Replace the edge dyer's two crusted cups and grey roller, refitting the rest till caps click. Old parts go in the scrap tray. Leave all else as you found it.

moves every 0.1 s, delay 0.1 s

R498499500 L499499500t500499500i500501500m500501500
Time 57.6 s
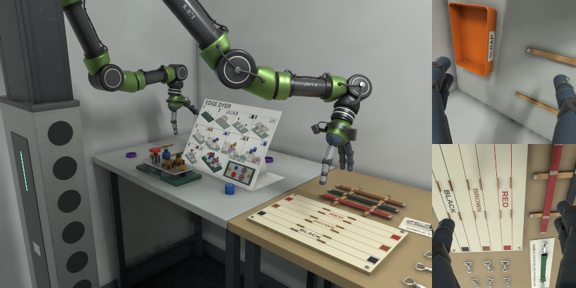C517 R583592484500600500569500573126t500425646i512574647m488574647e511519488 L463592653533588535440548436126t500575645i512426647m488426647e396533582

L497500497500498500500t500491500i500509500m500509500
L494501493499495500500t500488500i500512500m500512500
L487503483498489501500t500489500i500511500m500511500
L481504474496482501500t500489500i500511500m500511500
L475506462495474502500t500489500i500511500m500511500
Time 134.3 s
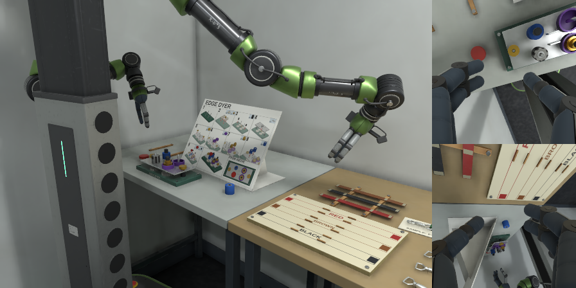C517 R590587506444583503465479409051t500465645i512533646m488533647e533520507 L427580598512599511535506407050t500534645i512466647m488467647e343541563

R499528500e501525499 L499529500e500527501
R499529499e502525499 L499529500e500527500
R499525499e500526499 L499525500e501527501
R499516499e499523500 L499517500e501523501
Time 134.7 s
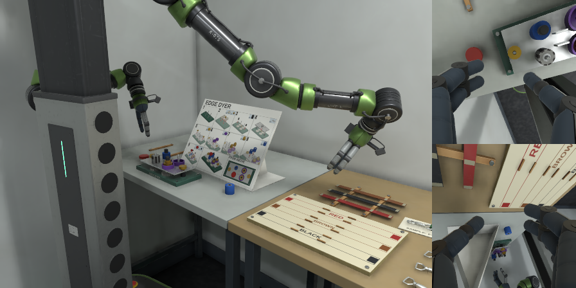C517 R590596506444583503465479409051t500465645i512533646m488533647e533528507 L427590598511599511535506407050t500534645i512466647m488467647e343549563

R499507500
hold
hold
hold
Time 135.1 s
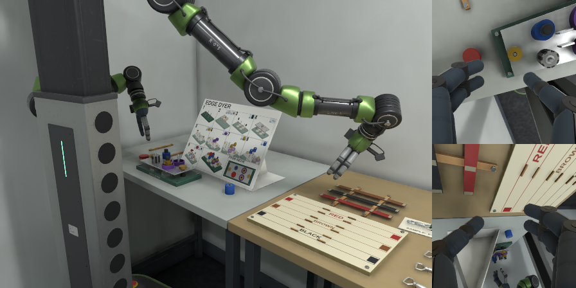C517 R590599506444583503465479409051t500465645i512533646m488533647e533534507 L427593598512599511536506407050t500534645i512466647m488467647e343555563

L502502495499499501500t500496501i500505500m500505500
L506504489498499502500
L514507479497498505500t500495500i500505500m500505500
L521510469496497507500t500495499i500504499m500503499
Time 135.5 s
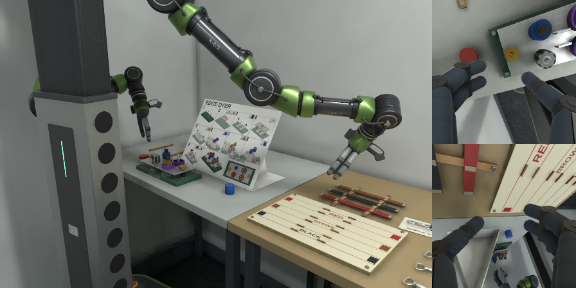C517 R590599506444583503465479409051t500465645i512533646m488533647e533534507 L428594596510599510536506407044t500531646i512470647m488470647e343555564

L526514461495497508500t500481494i500515496m500515496
L527519459494497508500t500492498i500506499m500506499
L519524469t500482494i500515496m500515496
L510528482497498503500t500509503i500494502m500494502
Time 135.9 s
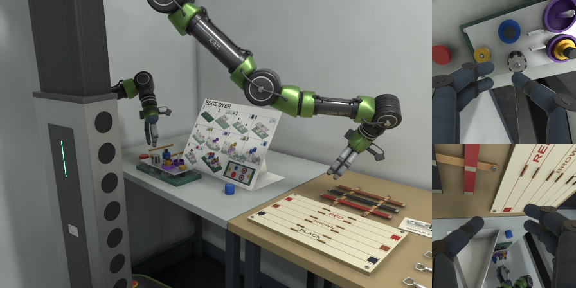C517 R590599506444583503465479409051t500465645i512533646m488533647e533534507 L437599584500600505539504408022t500518642i512479645m488480645e347558575

L502527493
L499523498
L499518500
R498499500 L499514500
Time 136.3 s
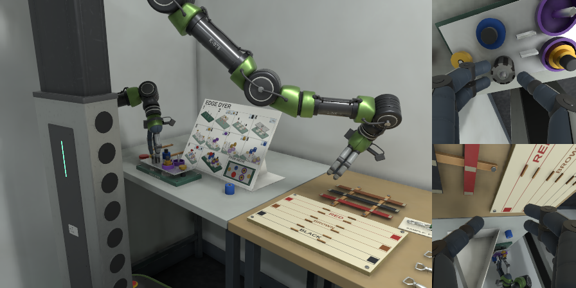C517 R590599506444583503465479409051t500465645i512533646m488533647e532534507 L439607581498600503540503408034t500526645i512475647m488475646e348559578

L499509500
hold
hold
hold
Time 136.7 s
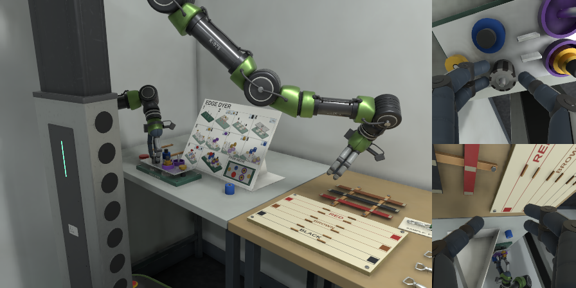C517 R590599506444583503465479409051t500465645i512533646m488533647e532534507 L439610581498600503540503408036t500527645i512474647m488474646e348559578

Lt500496500i500504500m500504500
L498500500t500495500i500505500
Li500505500m500505500
Lt500495500i500505500m500505500
Lt500495500i500505500m500504500
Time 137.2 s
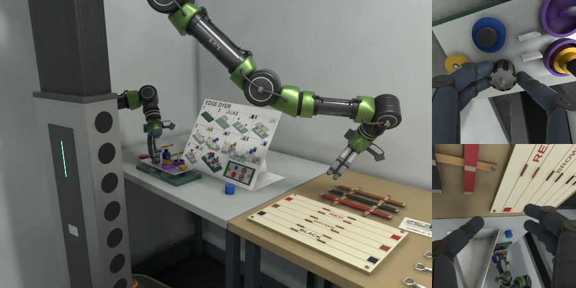C517 R590599506444583503465479409051t500465645i512533646m488533647e532534507 L439610581498600503540503408027t500522645i512479647m488478646e348559578

L499498500t500501500i500505500m500501500
L499492500t500496499i500503499m500503499
L499484500t500491497i500507498m500507498
L499474500t500487496i500507497m500508498
L499467500t500491497i500506498m500506498
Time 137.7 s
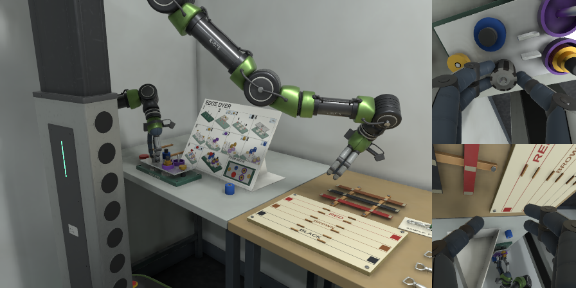C517 R590599506444583503465479409051t500465645i512533646m488533647e532534507 L439608581498600503540503408024t500522646i512480647m488480646e348559578

L499463500t500491497i500508497m500507498
L499463503500499500500t500491497m500508498
L503468518500493500500t500490497
L507476536500486500500i500509497m500509497
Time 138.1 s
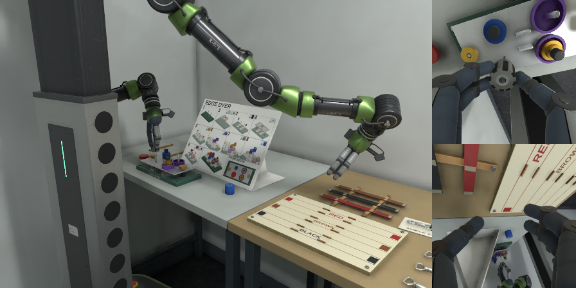C517 R590599506444583503465479409051t500465645i512533646m488533647e532534507 L439597581499600503540503409023t500520645i512480647m488480646e350559578

L512485555499478500500t500489496
L515492568499473500500
L516498576500469500500t500487496i500510497m500510497
L517501579500468500500
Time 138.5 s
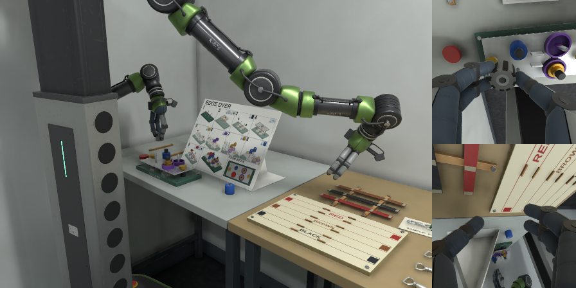C517 R590599506444583503465479409051t500465645i512533646m488533647e532534507 L442591597498600501559502419023t500520645i512480647m488480646e358561576

L519503579501468500500
L521503578501468500500
L526505576501468500500
L533506572501468499500
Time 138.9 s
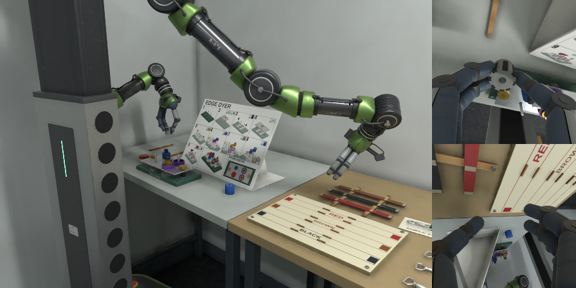C517 R590599506444583503465479409051t500465645i512533646m488533647e532534507 L448591623498600500584502446022t500520645i512480647m488480646e372563581

L543508566501469500500
L552510559501470500500
L560511551501471500500
L565512546502472500500
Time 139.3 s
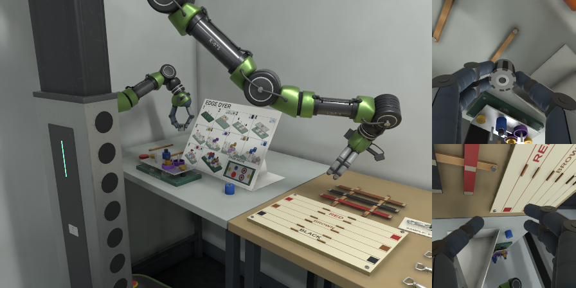C517 R590599506444583503465479409051t500465645i512533646m488533647e532534507 L461594647497600499598502479022t500520645i512480647m488480646e385562593

L568512542502472500500
L568513541502473500500
L568515539501474500500
L564517536501476500500
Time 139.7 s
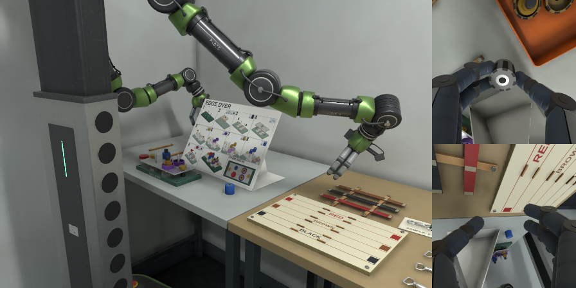C517 R590599506444583503465479409051t500465645i512533646m488533647e532534507 L483598662496600498599504512022t500520645i512480647m488480646e402556606

L554520529501480500500
L540521521502485499500
L523520511502491499500
L510515504
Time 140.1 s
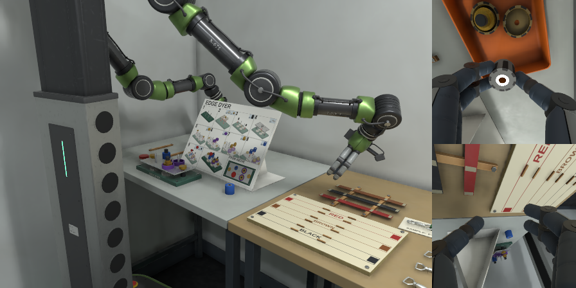C517 R591600506444583502465479409051t500465645i512533646m488533647e532535507 L502605674496600497593505536022t500520645i512480647m488480646e418545617

L503509499
hold
L500501499
hold
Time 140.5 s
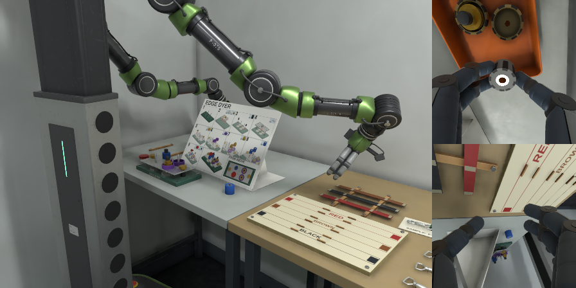C517 R590599506444583503465479409051t500465645i512533646m488533647e532535507 L505609675497600498592504540022t500520645i512480647m488480646e421543618

hold
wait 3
L498498499
hold
hold
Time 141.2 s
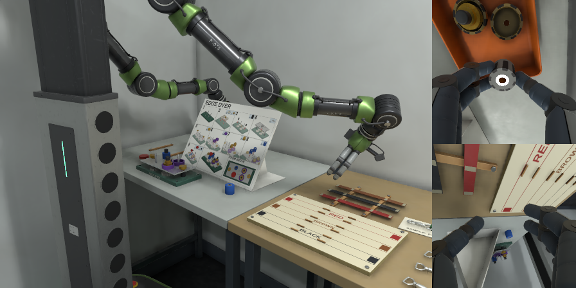C517 R590599506444583503465479409051t500465645i512533646m488533647e532535507 L505609675497600499592504540022t500520645i512480647m488480646e421543618

hold
L495502499500499500500
L492507499
L491515498
L493522499
